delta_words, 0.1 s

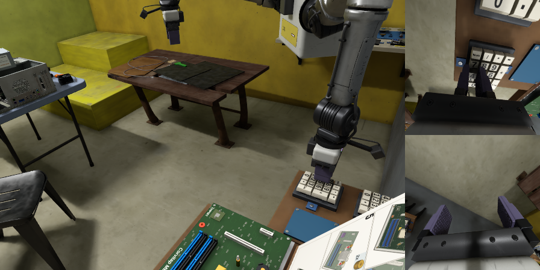R -135 251 1104, -1 100 -1, -20 1 98, 94. L 279 492 538, 1 100 0, -56 1 -83, 16. Base. Camera 1338, -4 54 84, 100 8 0

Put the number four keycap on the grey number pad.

R right 0 L down 2 close 3 B500500500
